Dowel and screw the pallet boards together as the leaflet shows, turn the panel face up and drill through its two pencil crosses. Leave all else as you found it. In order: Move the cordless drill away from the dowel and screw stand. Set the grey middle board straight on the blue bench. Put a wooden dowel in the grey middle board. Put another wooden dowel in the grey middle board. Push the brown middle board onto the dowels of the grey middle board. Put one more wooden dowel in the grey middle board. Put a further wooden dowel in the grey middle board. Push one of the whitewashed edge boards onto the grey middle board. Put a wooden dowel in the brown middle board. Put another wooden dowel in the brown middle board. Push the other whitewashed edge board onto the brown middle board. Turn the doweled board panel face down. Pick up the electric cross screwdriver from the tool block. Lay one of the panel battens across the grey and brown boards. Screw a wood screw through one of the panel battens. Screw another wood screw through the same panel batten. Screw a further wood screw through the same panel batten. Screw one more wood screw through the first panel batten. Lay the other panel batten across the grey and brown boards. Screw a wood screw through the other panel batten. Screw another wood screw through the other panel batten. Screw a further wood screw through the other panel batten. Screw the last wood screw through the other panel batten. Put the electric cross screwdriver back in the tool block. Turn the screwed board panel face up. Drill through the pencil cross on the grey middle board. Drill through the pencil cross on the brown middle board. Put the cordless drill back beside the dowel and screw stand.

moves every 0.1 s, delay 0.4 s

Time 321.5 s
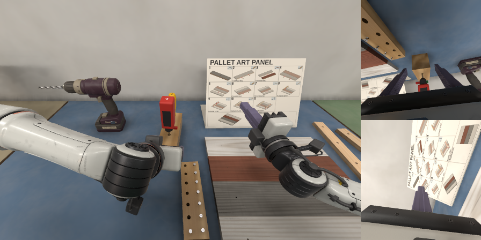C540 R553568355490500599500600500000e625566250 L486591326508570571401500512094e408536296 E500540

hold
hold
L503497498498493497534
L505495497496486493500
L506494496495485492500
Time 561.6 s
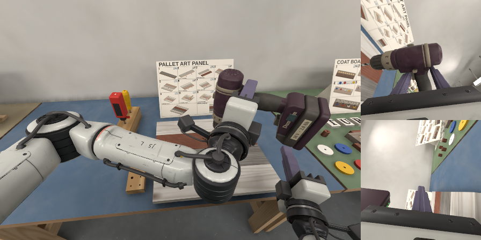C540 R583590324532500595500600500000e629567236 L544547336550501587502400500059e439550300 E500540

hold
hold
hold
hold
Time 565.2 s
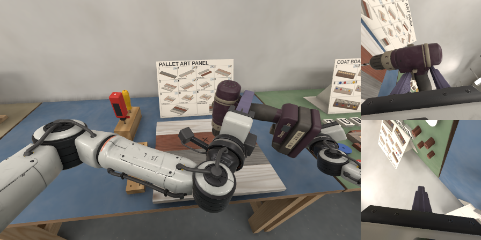C540 R630592373534507594428566521000e629561244 L544555336550500587502400499059e439555299 E500540

R491497518491499516500
R488496514489499515500
R485497509488500515500
R482498506488501514500
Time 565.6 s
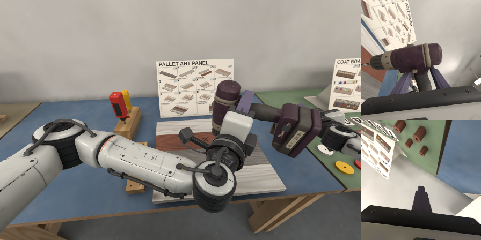C540 R636592388528522593411542516000e627560252 L544555336550500587502400499059e439555299 E500540

R479500502487501513500
R477500498486500513500
R475500495485500513500
R475501492485501512500
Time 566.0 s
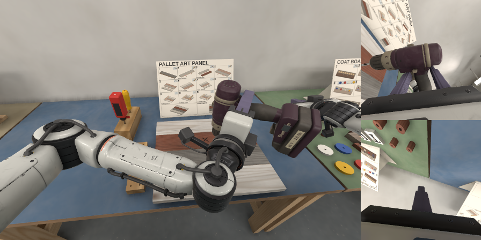C540 R631591395519542589403522511000e625551261 L544554336550500587502400499059e439555299 E500540

R474502489485501511500e491490514
R474502486485501511500e491490514
R475502484485502510500e491491512
R476504481484502510500
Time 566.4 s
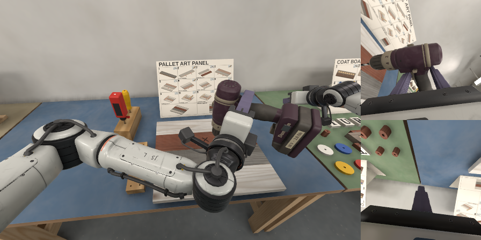C540 R622591395510562578401505509000e621546268 L544554336550500587502400499059e439555299 E500540

R477505479484501510500
R477506477484501509500
R478507475483502508500
R479507473483502508500
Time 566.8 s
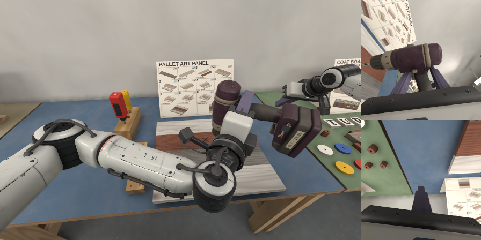C540 R610593389500579561401490512000e618542273 L544555336550500587502400499059e439555299 E500540

R481508471484502508500
R482509469484502508500
R483510468483502508500
R483510467482502508500
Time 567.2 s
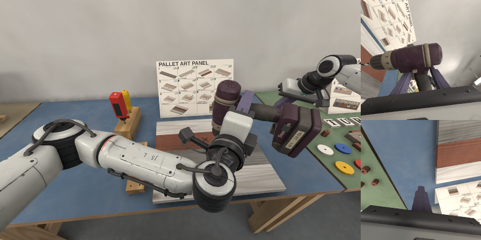C540 R600596380489591540404480518000e614540278 L544555336550500587502400499059e439555299 E500540

R484511466482502507500
R486511464483502507500
R486511463483502506500
R487511463483503506500e500505500
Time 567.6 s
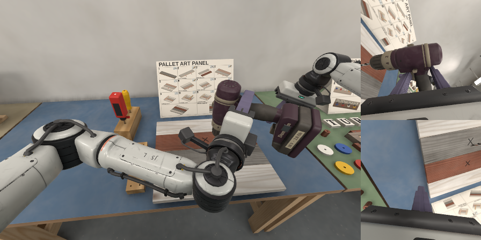C540 R592600366478596517407474527000e611541280 L544555336550500587502400499059e439555299 E500540

R487512464483503506500
R489513466484503505500
R492515475488502503500
R496515486493501502500
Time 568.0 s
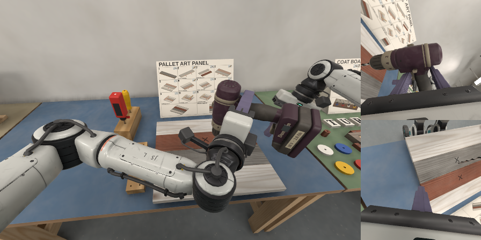C540 R586605351468594492411473537000e610544281 L544555336550500587502400499059e439555299 E500540

R498514494
R499511498
R500508499
R500505500
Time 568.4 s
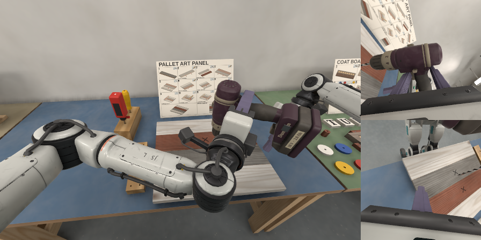C540 R581611337461588473415476547000e610548280 L544555336550500587502400499059e439555299 E500540

R500504500
hold
hold
hold
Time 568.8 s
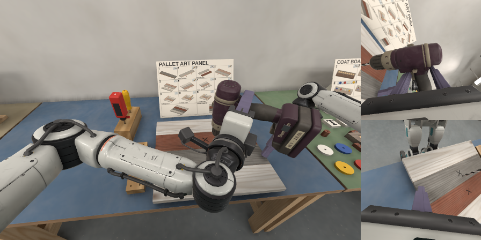C540 R580616336459587471415476548000e609550281 L544555336550500587502400499059e439555299 E500540

hold
hold
hold
hold
